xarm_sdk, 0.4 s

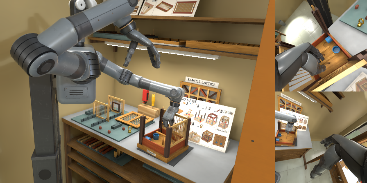R 301 -241 1441, 0 0 -100, 100 0 0, 96, tips 17 -13 122, 29 106 123, 6 107 125, -18 107 121. L 606 132 981, 30 20 -93, 78 51 36, 15, tips 16 -31 123, 25 -63 125, 6 -62 124, -13 -42 57. Camera 94 -1092 1588, 22 93 -29, 98 -21 6
right.set_servo_cartesian([301.1, -241.3, 1440.5, -180.0, 0.0, 90.0])
right.set_gripper_position(850)
right.move_thumb(16.9, -12.7, 121.9)
right.move_index(29.1, 106.0, 123.5)
right.move_middle(5.6, 107.0, 124.6)
right.move_ring(-18.0, 106.8, 121.1)
left.set_servo_cartesian([605.5, 132.5, 980.6, 158.9, -0.4, 123.3])
left.set_gripper_position(136)
left.move_thumb(16.1, -30.5, 123.3)
left.move_index(24.9, -62.6, 125.5)
left.move_middle(5.6, -62.2, 124.4)
left.move_ring(-13.5, -42.4, 57.1)

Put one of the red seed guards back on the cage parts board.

right.set_servo_cartesian([301.0, -241.4, 1440.5, -180.0, 0.0, 90.1])
right.move_thumb(16.8, -12.7, 121.9)
right.move_index(29.1, 105.9, 123.5)
left.set_servo_cartesian([605.4, 132.2, 986.7, 158.9, -0.4, 123.3])
left.set_gripper_position(209)
left.move_thumb(17.1, -26.5, 123.2)
left.move_index(24.9, -66.6, 124.4)
left.move_middle(5.6, -66.5, 124.3)
left.move_ring(-13.3, -40.5, 66.0)
